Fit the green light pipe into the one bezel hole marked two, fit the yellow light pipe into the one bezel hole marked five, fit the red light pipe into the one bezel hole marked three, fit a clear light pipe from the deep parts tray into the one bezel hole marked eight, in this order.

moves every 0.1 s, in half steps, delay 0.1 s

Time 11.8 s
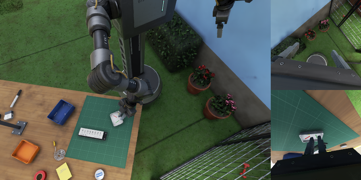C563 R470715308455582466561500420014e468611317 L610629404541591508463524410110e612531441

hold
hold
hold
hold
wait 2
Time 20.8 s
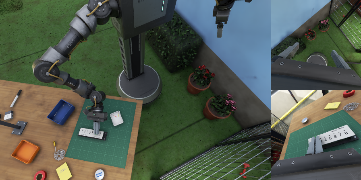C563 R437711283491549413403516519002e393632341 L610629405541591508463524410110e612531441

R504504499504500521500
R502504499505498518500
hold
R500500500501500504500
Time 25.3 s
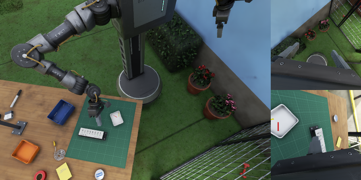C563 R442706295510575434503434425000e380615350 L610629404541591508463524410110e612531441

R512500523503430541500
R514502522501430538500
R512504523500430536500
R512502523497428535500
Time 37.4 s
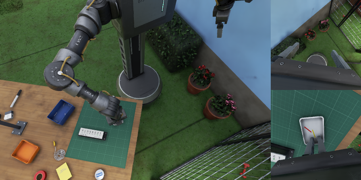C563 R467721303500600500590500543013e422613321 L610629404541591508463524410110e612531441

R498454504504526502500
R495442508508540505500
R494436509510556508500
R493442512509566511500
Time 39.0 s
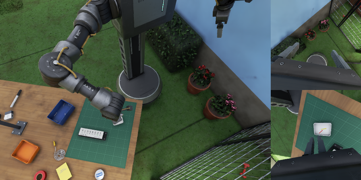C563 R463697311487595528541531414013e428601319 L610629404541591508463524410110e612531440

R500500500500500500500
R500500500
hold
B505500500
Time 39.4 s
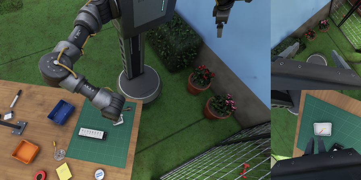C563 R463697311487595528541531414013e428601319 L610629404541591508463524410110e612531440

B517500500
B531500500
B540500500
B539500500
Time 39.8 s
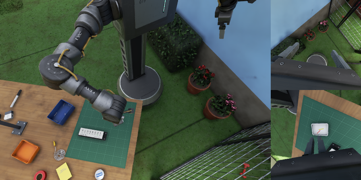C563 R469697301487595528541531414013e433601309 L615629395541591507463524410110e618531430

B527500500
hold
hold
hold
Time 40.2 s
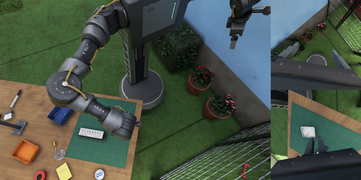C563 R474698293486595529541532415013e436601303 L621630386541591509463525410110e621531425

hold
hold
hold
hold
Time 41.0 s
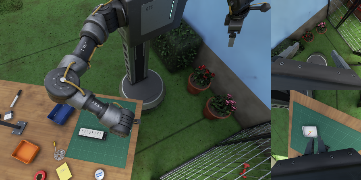C563 R472697295487595528541531414013e437601303 L619629389541591508463524410110e621531425

R502506499503518508500e509490496
R498506504502532513500
R495506508500544519500
R495508510500558526500e522508493
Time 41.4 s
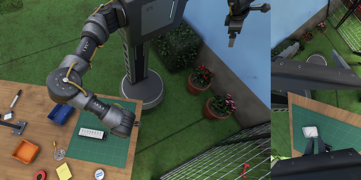C563 R472698295485594531524534409013e440601302 L619629388541591508463524410110e621531425

R494510509501566531500e532502494
R495512508500566533500e531506492
R495514508500566536500e530516490
R495514510500566536500e536512496
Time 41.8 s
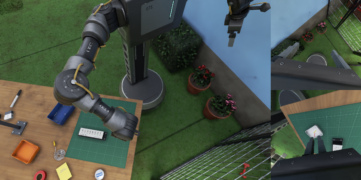C563 R471701297480589541467533412013e446603301 L619629388541591508463524410110e621531424

R492518510498566537500
R494526509497564540500
R495538510496560541500e541534497
R495546510495552537500e542534494
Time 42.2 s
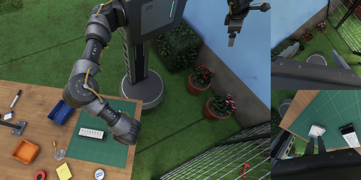C563 R470706299476584549424515437013e454609300 L619629389541591508463524410110e621531425

R495546510497542528500
R494538509499528520500
R495528508499516513500
R498516504
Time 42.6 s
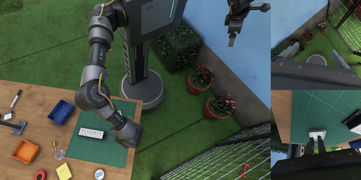C563 R469714301475580554410501456013e459616300 L619629388541591508463524410110e621531424

R499506503498502501500
R500500500
hold
hold
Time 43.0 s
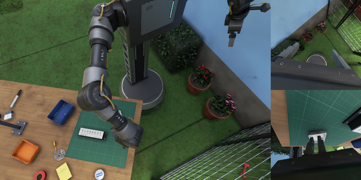C563 R469715301475581553410500457013e458617300 L619629389541591508463524410110e621531424

hold
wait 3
R493506512500494500500
R486514523500490500500
R482518531500490500500
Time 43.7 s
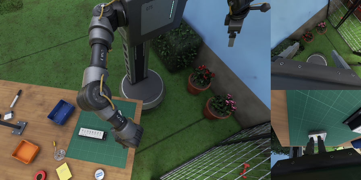C563 R468716303473581553411500454013e457617300 L619629388541591508463524410110e621531424

R485518529500492500500
R490516518
R495512508
R499506503
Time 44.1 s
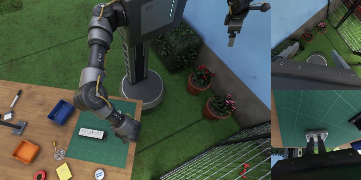C563 R465720307471581551413500450013e454619300 L619629389541591508463524410110e621531424

hold
hold
hold
R500502500500500500487
hold
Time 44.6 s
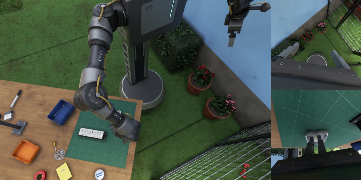C563 R465720308471581551413500450006e454619300 L619629389541591508463524410110e621531424

hold
hold
hold
hold
R498504501496498498507
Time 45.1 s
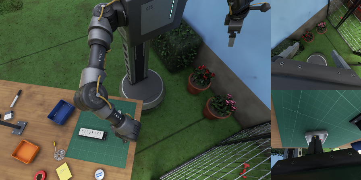C563 R465720308471581551413500450002e455619300 L619629389541591508463524410110e621531424

R498504501491498494500
R498504501488500493500
R498504501488502493500
hold
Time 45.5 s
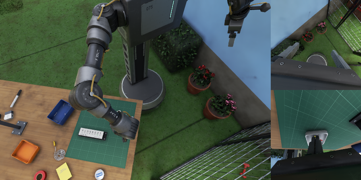C563 R465720308474586545413500450002e448617301 L619629389541591508463524410110e621531424

hold
R500498500
R499490498
R495480496494500499500
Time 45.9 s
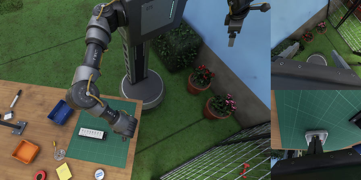C563 R465719307474586544413500450002e447616301 L619629388541591508463524410110e621531424

R488470493487502499500
R471458485473504499507
R455448474457506497500e407442522 Le498500501
R440448463440508496500
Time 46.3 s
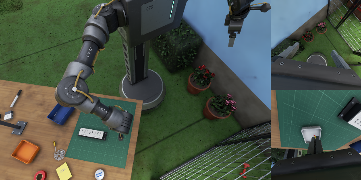C563 R458710303477594523412490454003e434607304 L619629388541591508463524410110e621531424

R430452458429510494500
R425466454424510490500
R423478452422510486500e357524588
R425490451421510485500e362544604
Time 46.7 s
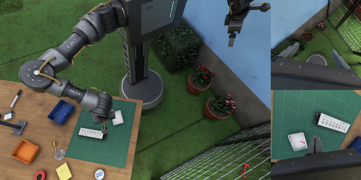C563 R445704295483596479408477468003e406605318 L619629389541591508463524410110e621531425

R426494453425510484500e370544620
R440494463440508489500
R454496473457504492500
R471500481468502492500
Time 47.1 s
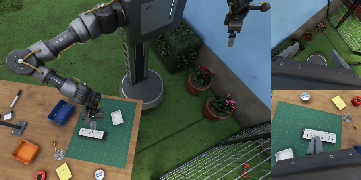C563 R432703287489580441404475485003e385611338 L619629389541591508463524410110e621531425

R472500482471502492500
R473502484475500495500
R474502486481500496500
R485502491486500497500
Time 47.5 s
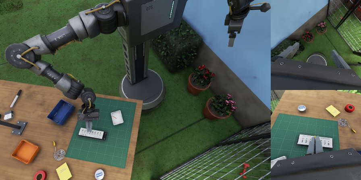C563 R426703284491569428403478491003e380611346 L619629389541591508463524410110e621531425

hold
hold
hold
hold
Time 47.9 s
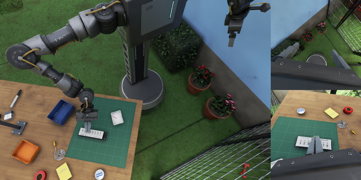C563 R426703284491567427403478491003e380611346 L619629389541591508463524410110e621531425

R500500500
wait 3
R502508499492496505492
R503516498484494513500
R500520500479494516500e545550445
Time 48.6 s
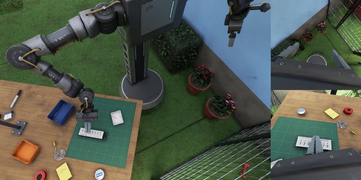C563 R427705284491563423404474490002e383614342 L619629389541591508463524410110e621531425

R498522501479494516500e548574452
R496524505479494516500
R495518503482496512500
R497514502487498509500
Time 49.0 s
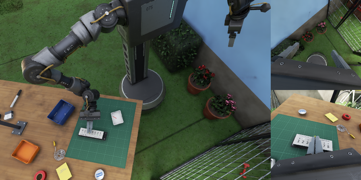C563 R426709284488552415408463490002e392628334 L619629388541591508463524410110e621531425

R498512501e513534498
R502508499e502516503
R500504500e498504504
hold
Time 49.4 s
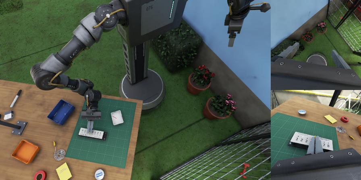C563 R426710284487549414408461491002e394632334 L619629389541591508463524410110e621531425

hold
hold
R503502501
hold
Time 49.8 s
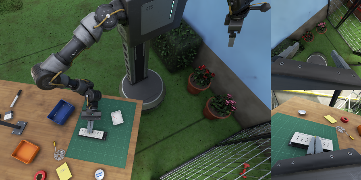C563 R426710284487549414408461491002e394633334 L619629389541591508463524410110e621531425

R506502501e494502506
Re494504509
R504502502501500494500
R503502501502500489500
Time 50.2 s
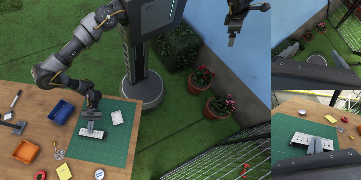C563 R427711285488549414408462491002e393633335 L619629389541591508463524410110e621531425

R499500498502500482500e478476517
R499500498502498477500
R497500499501498473500
R496500501503500472500
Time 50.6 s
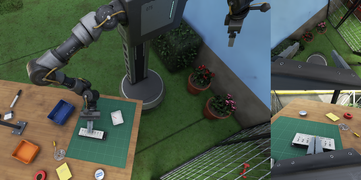C563 R426711284496551414403477491002e388627338 L619629389541591508463524410110e621531425

R496502501504500473500
R496502501504500476500
R496502501505500478500
R497504502504500481500
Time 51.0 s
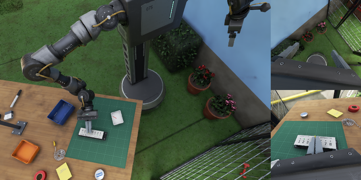C563 R425711284507553416401497490002e385622340 L619629389541591508463524410110e621531425

hold
R498502501501500497500
hold
hold
R500504500
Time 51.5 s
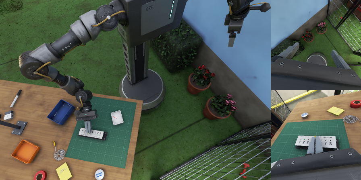C563 R425711284508553416400500490002e385621341 L619629389541591508463524410110e621531425

R502504499500500500511
hold
hold
hold
hold
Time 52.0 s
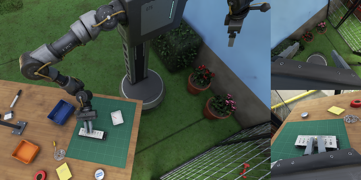C563 R425712284508553416400500490013e385622341 L619629388541591508463524410110e621531425

R496492498
R491488494
R488492489
R487500487
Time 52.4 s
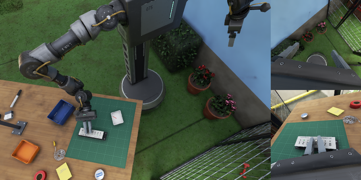C563 R424710283508553416400500490013e384620342 L619629389541591508463524410110e621531425

R490506492
R496508498
R500510500
R500510500
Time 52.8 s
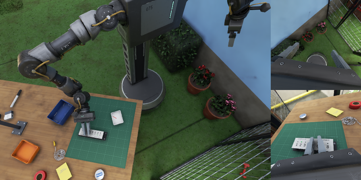C563 R423711282508553416400500490013e384621341 L619629388541591508463524410110e621531425

hold
hold
R500508500
hold
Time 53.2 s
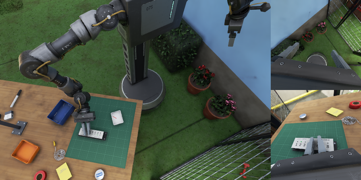C563 R422712282508552415400500491013e385621341 L619629389541591508463524410110e621531425

hold
R502498503
R504488502503498501488
R505480504503496505500
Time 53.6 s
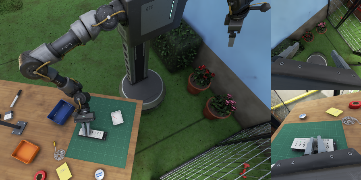C563 R423711282508553416400500490013e384620342 L619629388541591508463524410110e621531425

R505474504502492511500
R509468506503484522500
R514464507503472534500
R521464510505460544500
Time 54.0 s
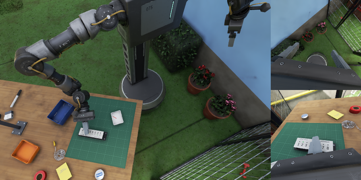C563 R424706283509555417402489482000e381614345 L619629389541591508463524410110e621531425

R523468514503452553500
R526476514503446556500
R527484516501444557500
R526488514501442557500
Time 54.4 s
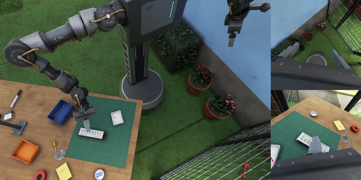C563 R429700285515562423425456450000e378606349 L619629389541591508463524410110e621531425

R526492514500440555500
R526494514499438553500
R527494516498438552500
R527494516497436550500
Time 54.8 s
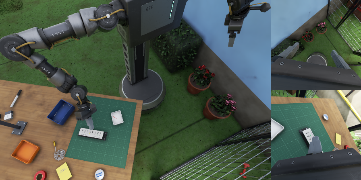C563 R435698289522569431482434427000e377603351 L619629389541591508463524410110e621531425

R527496516494436547500
R523498514493442540500
R519498511493450533500
R514498507495462525500
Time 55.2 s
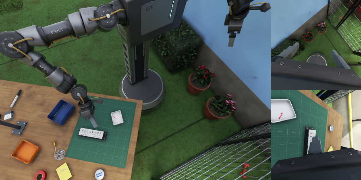C563 R440697291527574438528432432000e377601352 L619629389541591508463524410110e621531425

R509498506498476516500
R505500504500488507500
Re496504505
hold
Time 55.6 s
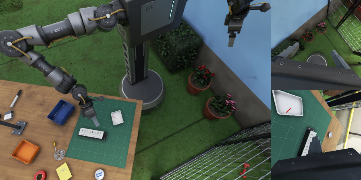C563 R441697292529576441545435439000e377601352 L619629389541591508463524410110e621531425

hold
hold
B496500500
B485500500
